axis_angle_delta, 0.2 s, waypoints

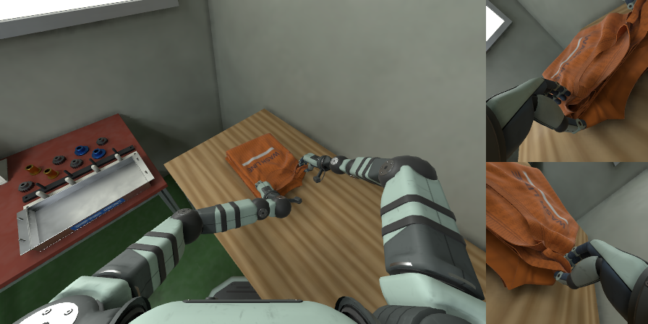R 634 -290 73, 15 8 -99, 86 49 17, 13, tips 13 26 104, 17 53 105, 3 51 105, -11 47 102. L 504 -101 62, 21 -2 -98, -90 -38 -19, 53, tips 12 -6 105, 18 -71 106, 3 -72 105, -10 -72 102. Base. Head 0 52. Camera 131 -3 765, 61 0 -79, 0 -100 0

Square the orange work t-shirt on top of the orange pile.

right position: -0.5 -0.4 1.1; gripper: 1.3; thumb: 0.0 0.0 0.0; index: 0.0 0.0 0.0; middle: 0.0 0.0 0.0; ring: 0.0 0.0 0.0
left position: 0.0 0.0 0.0; gripper: 5.3; thumb: 0.0 0.0 0.0; index: 0.0 0.0 0.0; ring: 0.0 0.0 0.0
base: 0.0 0.0 0.0
head: 0.1 0.1
